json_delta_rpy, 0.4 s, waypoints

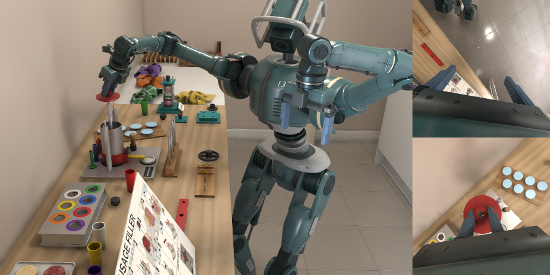R 495 -458 305, 13 -48 -87, -96 -27 0, 29. L 400 338 389, 0 0 -100, 0 100 0, 110. Base. Camera 1224 864 826, -61 -66 -43, -73 68 1

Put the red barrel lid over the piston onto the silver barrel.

{"right": {"position": {"x": 0.1, "y": -0.2, "z": -6.2}, "rotation": {"roll": 0.0, "pitch": 0.0, "yaw": -0.1}, "grip": 0.00}, "left": {"position": {"x": -0.1, "y": -0.1, "z": -0.2}}, "base": {"forward": -0.1, "left": -0.2, "turn_left": 0.0}}
